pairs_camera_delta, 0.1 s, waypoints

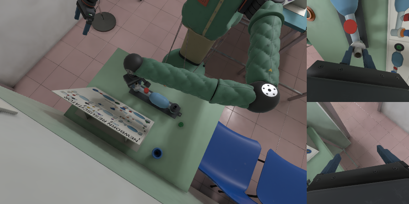R -401 -428 789, -58 51 63, -49 -84 22, 110. L -96 -100 803, -6 29 95, -84 50 -21, 31. Base. Camera 1630, 6 -29 -95

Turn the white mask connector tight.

R: position x=+0 y=+0 z=+0 | L: position x=+0 y=+0 z=+1 rotation rx=+0.0 ry=+0.1 rz=+0.2 grip=-31 | base forward=+0 left=+0 turn_left=+0.0
